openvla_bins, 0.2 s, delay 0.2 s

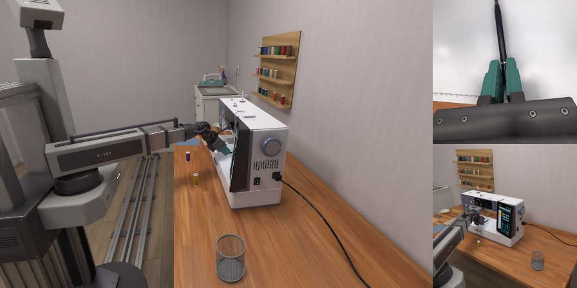R 49 36 1149, 64 59 49, 34 36 -87, 8. Base. Camera 585, 0 -93 -38

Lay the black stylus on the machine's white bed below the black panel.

128 128 128 128 128 128 60 128 128 128
